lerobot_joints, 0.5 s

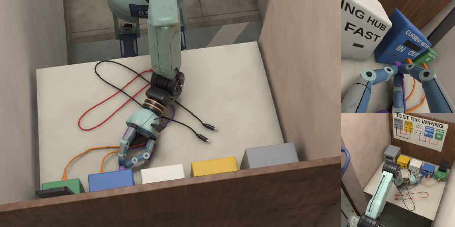R joints 0 49 111 -142 69 -109, 612 -149 40, 79 -58 -21, -55 -81 19, 5, tips 0 -9 146, 10 5 147, -11 6 146. Torso joints 266. Base. Camera 1126 -98 1328, -44 6 -90, 16 99 -1
{"j1.pos": 0.3, "j2.pos": 48.6, "j3.pos": 111.0, "j4.pos": -141.6, "j5.pos": 68.5, "j6.pos": -108.9, "grip.pos": 4, "thumb_x.pos": 0.0, "thumb_y.pos": -9.0, "thumb_z.pos": 145.6, "index_x.pos": 10.1, "index_y.pos": 4.8, "index_z.pos": 146.8, "middle_x.pos": -10.8, "middle_y.pos": 5.6, "middle_z.pos": 146.3, "t1.pos": 266.0, "forward.pos": 0.0, "left.pos": 0.0, "turn_left.pos": 0.0}

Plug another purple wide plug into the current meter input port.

{"j1.pos": 0.5, "j2.pos": 48.9, "j3.pos": 109.0, "j4.pos": -141.6, "j5.pos": 67.0, "j6.pos": -108.4, "grip.pos": 0, "thumb_x.pos": 0.0, "thumb_y.pos": -4.7, "thumb_z.pos": 143.5, "index_x.pos": 2.0, "index_y.pos": 0.9, "index_z.pos": 142.8, "middle_x.pos": -3.8, "middle_y.pos": 2.1, "middle_z.pos": 142.9, "t1.pos": 266.0, "forward.pos": 0.1, "left.pos": 0.0, "turn_left.pos": 0.0}
